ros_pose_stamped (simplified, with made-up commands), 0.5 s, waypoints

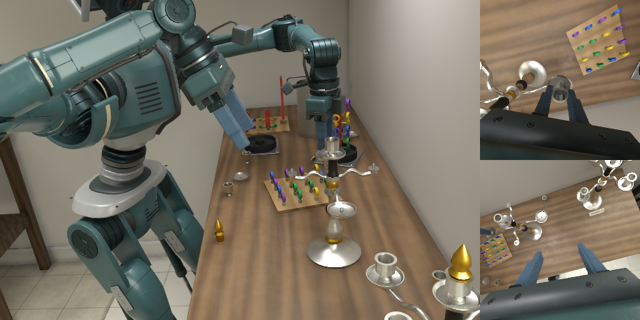R 435 -255 1182, 42 12 -90, 27 -96 0, 68. L 490 92 1022, 1 0 -100, 14 99 0, 28. Base. Camera 708 -873 1439, -38 83 -41, 92 38 -10
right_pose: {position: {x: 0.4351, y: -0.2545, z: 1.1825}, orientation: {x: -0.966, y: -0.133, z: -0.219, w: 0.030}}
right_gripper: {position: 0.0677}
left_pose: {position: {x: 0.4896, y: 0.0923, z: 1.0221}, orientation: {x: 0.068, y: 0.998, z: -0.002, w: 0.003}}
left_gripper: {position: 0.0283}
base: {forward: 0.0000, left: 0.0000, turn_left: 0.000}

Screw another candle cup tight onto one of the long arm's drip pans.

right_pose: {position: {x: 0.4347, y: -0.2541, z: 1.1826}, orientation: {x: -0.966, y: -0.133, z: -0.219, w: 0.030}}
left_pose: {position: {x: 0.4891, y: 0.0941, z: 1.0223}, orientation: {x: 0.392, y: 0.920, z: 0.002, w: -0.001}}
left_gripper: {position: 0.0009}
